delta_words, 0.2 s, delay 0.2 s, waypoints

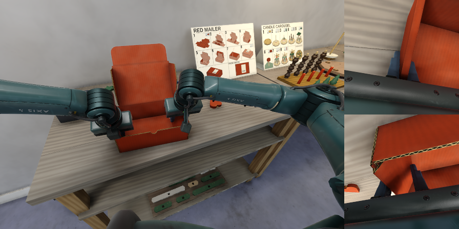R 23 361 414, -11 89 44, -97 0 -24, 37. L -186 388 358, -10 91 40, 97 0 25, 9. Base. Camera 408, 0 64 77, 100 0 0

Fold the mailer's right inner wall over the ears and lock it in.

R right 11 down 19 away 3 tipaway 0 close 28 L down 11 away 1 tipaway 1 tipleft 1 close 1 B500500500
